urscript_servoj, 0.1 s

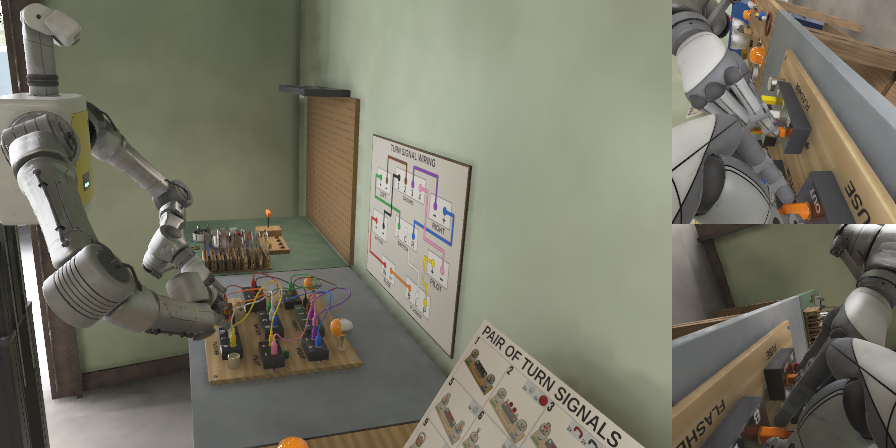R joints 23 63 -69 109 -79 6 70, 443 -147 62, 63 22 -74, -24 97 8, 4, tips 16 36 134, 17 64 135, 7 49 67, -11 46 60. L joints 39 34 -97 116 -24 -57 30, 443 -34 63, 67 4 -74, -12 99 -5, 4, tips 16 -36 134, 17 -64 135, 7 -49 68, -11 -47 60. Torso joints 884. Base. Camera 347 -1417 680, 28 92 -27, 96 -28 3
servoj([0.3980, 1.1026, -1.2130, 1.9083, -1.3801, 0.1127, 1.2262]) # right
rq_move(244) # right
set_thumb([0.016, 0.036, 0.134]) # right
set_index([0.017, 0.064, 0.135]) # right
set_middle([0.007, 0.049, 0.067]) # right
set_ring([-0.011, 0.046, 0.060]) # right
servoj([0.6819, 0.5850, -1.6978, 2.0308, -0.4248, -0.9973, 0.5213]) # left
rq_move(245) # left
set_thumb([0.016, -0.036, 0.134]) # left
set_index([0.017, -0.064, 0.135]) # left
set_middle([0.007, -0.049, 0.068]) # left
set_ring([-0.011, -0.047, 0.060]) # left
set_torso([0.884])
set_base([0.000, 0.000, 0.0000])

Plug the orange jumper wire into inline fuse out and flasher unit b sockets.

servoj([0.5118, 1.1891, -1.3520, 1.9949, -1.4639, 0.0256, 1.3805]) # right
rq_move(212) # right
set_thumb([0.015, 0.026, 0.134]) # right
set_index([0.016, 0.075, 0.135]) # right
set_middle([0.007, 0.048, 0.074]) # right
set_ring([-0.011, 0.045, 0.066]) # right
servoj([0.6828, 0.5828, -1.7065, 2.1146, -0.4114, -1.0786, 0.4889]) # left
rq_move(219) # left
set_thumb([0.015, -0.028, 0.134]) # left
set_index([0.016, -0.074, 0.135]) # left
set_middle([0.007, -0.046, 0.072]) # left
set_ring([-0.011, -0.044, 0.066]) # left
set_base([0.000, 0.000, 0.0001])
